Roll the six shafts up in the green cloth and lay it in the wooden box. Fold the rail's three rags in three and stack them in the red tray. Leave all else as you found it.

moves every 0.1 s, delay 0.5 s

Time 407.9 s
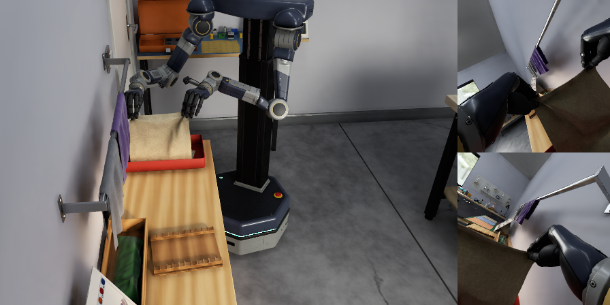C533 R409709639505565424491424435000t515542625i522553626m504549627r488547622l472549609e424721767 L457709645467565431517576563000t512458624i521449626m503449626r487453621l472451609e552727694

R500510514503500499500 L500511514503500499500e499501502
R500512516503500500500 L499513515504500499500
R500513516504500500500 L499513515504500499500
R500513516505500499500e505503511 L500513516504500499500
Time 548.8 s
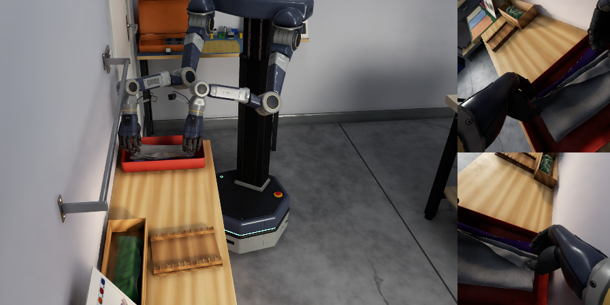C533 R409743641515598514490515402022t515528624i521565625m504565626r487566622l472568609e450703718 L458744644488598517509484598023t515472624i521435625m504434625r487434621l472433610e540713680

R501481510483501502500 L500480512483503503500
R501482510483500502500 L500480512484503503500
R502482511484500502500 L500481514485503503500e505502501
R501482514486500502500 L501482517486503503500e505502500
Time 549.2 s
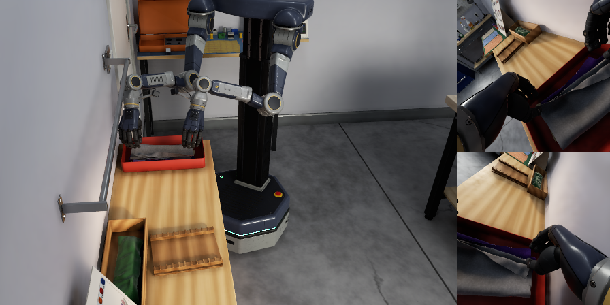C533 R410736640513599494488496401022t515528624i521565625m504565626r487566622l472568609e455709721 L458737643486599497514505599023t515472624i521435625m504434625r487434621l472433610e543715681

R502482517487500502500 L501482520487503503500
R502482522486500502500 L502482523487503503500
R503482524486500502500e510512517 L502482525486503503500
R502482526487500502500 L502482526487503503500
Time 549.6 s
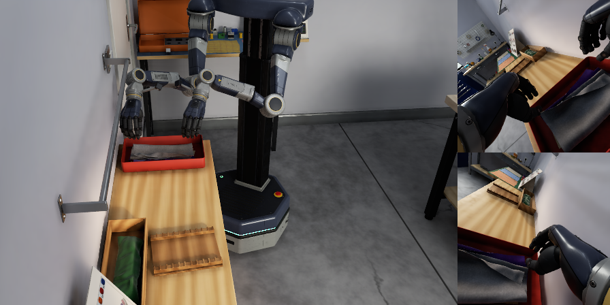C533 R410728643510595469488470405022t515528624i521565625m504565626r487566622l472568609e461717728 L457728647481595474517530594023t515472624i521435625m504434625r487434621l472433610e545717682

R502483525488500501500 L503484526489502503500
R502486522490500501500 L502486524490502503500
R502489518492499501500 L502489519492502502500
R502492513495499501500 L502492513495501501500
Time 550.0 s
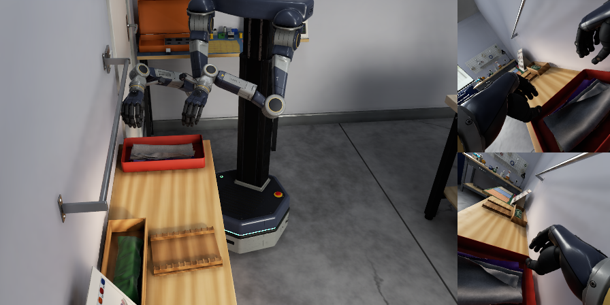C533 R410720651507586450489451414022t515528624i521565625m504565626r487566622l472568609e465723736 L457720656475586456520549585023t515472624i521435625m504434625r487434621l472433610e547718684

R501495508497500500500 L501495508497501501500
R501498504 L501498504
hold
hold
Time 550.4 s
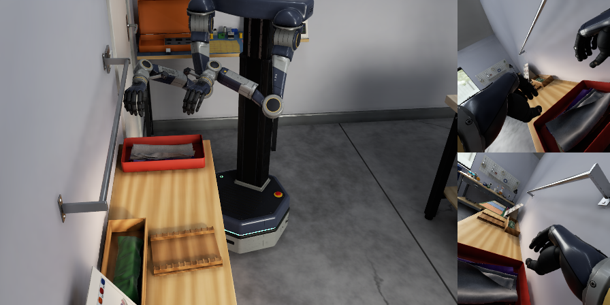C533 R410714660505578438490439422022t515528624i521565625m504565626r487566622l472568609e467726742 L458714665471578445520561576023t515472624i521435625m504434625r487434621l472433610e546719685

hold
R505502497501500501500t500493500i500508500m500508500r500508500l500508500 L505497502500501500500t500508500i500492500m500492500r500492500l500492500
R510505492503499501500t500484500i500516500m500516500r500514500l501513500 L510495503500502500500t500516500i500484500m500486500r500489501l501487500e509500497
R517509486505498502500t500477500i500523500m500523500r500520500l499521500 L517492504500504500500t500517500i500483500m500485500r500484500l500485500
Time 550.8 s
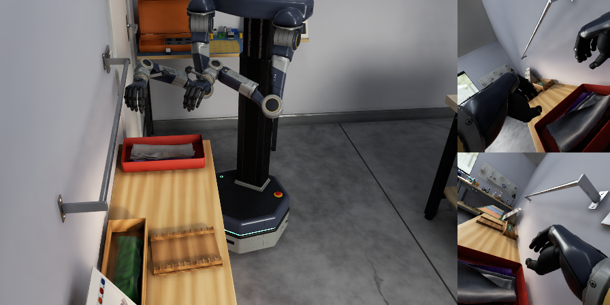C533 R410712662505576435490436424022t515528624i521565625m504565626r487566622l472568609e467728745 L458712668469576442520564574023t515472624i521435625m504434625r487434621l472433610e546720686

R523513481506498503500t500481500i500519500m500519500r500515500l500518499 L523489506500506500500m500489500r500488500l501491500
R527517477508498504500r500513500 L527487507500507500500l500494499
R529519475508498504500 L529487508500508500500l500497499
R530520476507498504500 L528488507500508500500e533501501
R528521477507498503500l500501500 L526489506500507500500e531497498
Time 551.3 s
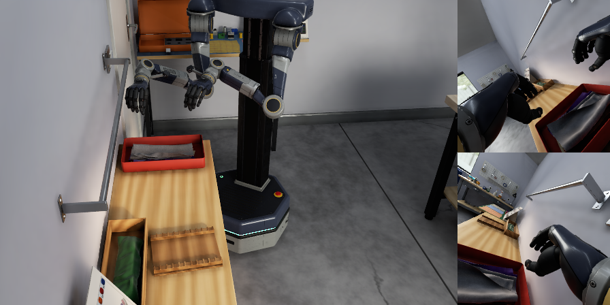C533 R413714660505578437491438422045t515517624i521577626m504577626r487576622l473579609e468728745 L460711668468576443522564573044t515483625i521423625m504424625r487425622l473422610e550720686

R524521481505499503500 L521491505500506500500
R520519485503499502500 L516494505500505499500
R515520490e507501502 L511497503500504499500
R512520493 L506499502500503500500
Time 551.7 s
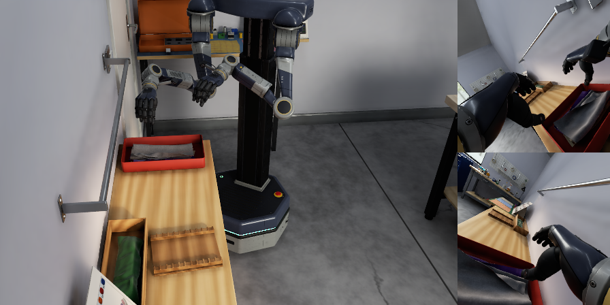C533 R425722650503585447497447415075t515502624i521592626m504592626r487592622l472593608e472728746 L472706672462576447530564570060t515490624i521416625m504416625r487416622l473414609e563722687

R510521495 L504500501500502500500
R509521496 L504500501500502500500
R508520497500500500500 L503499501500502500500
R507518497 L503499501500502500500
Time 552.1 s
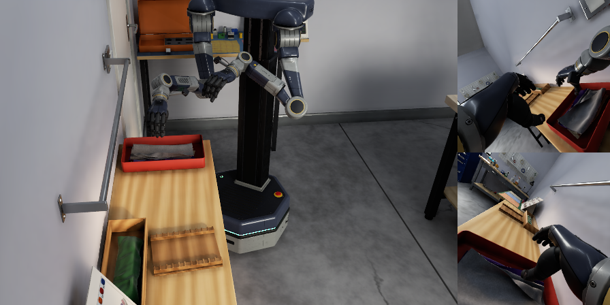C533 R435732642501588453501453412075t515502624i521592625m504592626r487593622l472593608e474728747 L480702674458576451537564567060t515491624i521416625m504416625r487416622l472414609e573720686

R505514498
R503509499
hold
R501500501
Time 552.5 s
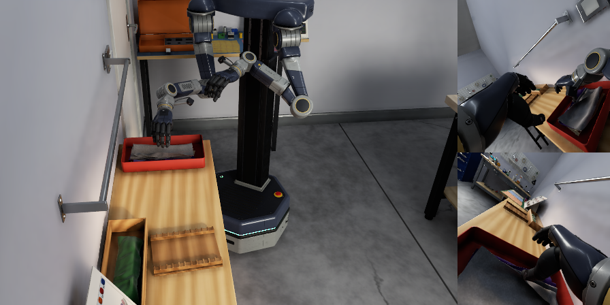C533 R439741640501588453501453412075t515502624i521592625m504592626r487593622l472593608e475729750 L482702674456576452539564566060t515491624i521416625m504416625r487416622l472414609e577719686

hold
hold
hold
hold
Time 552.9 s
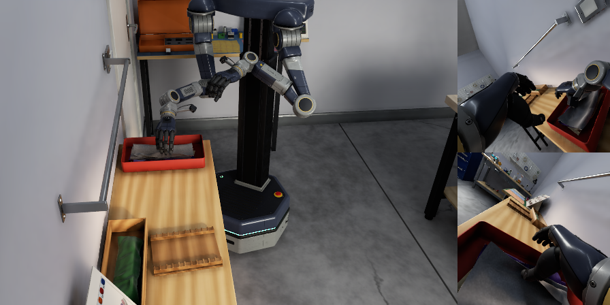C533 R441747639501588453501453412075t515502624i521592625m504592626r487593622l472593608e475730751 L482702674455576453540564565060t515491624i521416625m504416625r487416622l472414609e579718685

R499500501 L500500502
hold
R499499501
hold
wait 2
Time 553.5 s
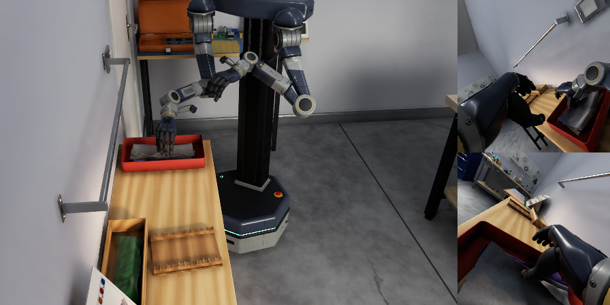C533 R441747639501588453501453412075t515502624i521592625m504592626r487593622l472593608e475730751 L482702674455576453540564566060t515491624i521416625m504416625r487416622l472414609e579718685

R499502500
R498504499
R496505498
R495505498
R493503499
R491501499
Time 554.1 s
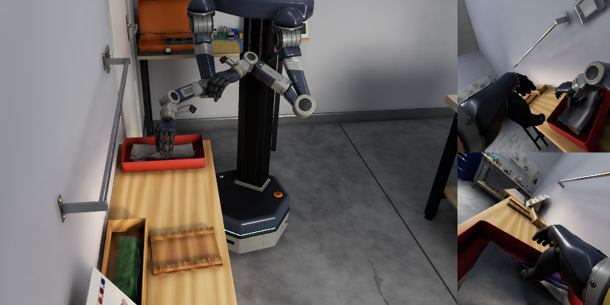C533 R441747639501588453501453412075t515502624i521592625m504592626r487593622l472593608e475730751 L482702674455576453540564566060t515491624i521416625m504416625r487416622l472414609e578718686

R490500499
R489500499
R487499499
R487499500
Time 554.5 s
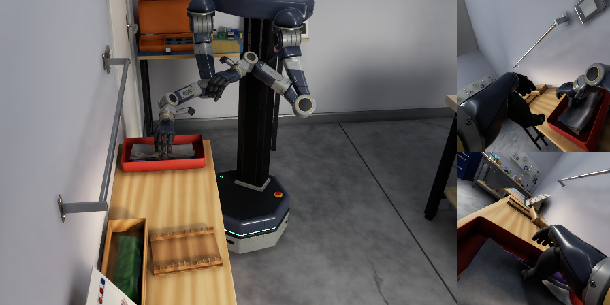C533 R439749637501588453501453412075t515502624i521592625m504592626r487593622l472593608e474729749 L482702674455576453540564566060t515491624i521416625m504416625r487416622l472414609e578718686

R486499500
R486499500
R486499500
R485500500
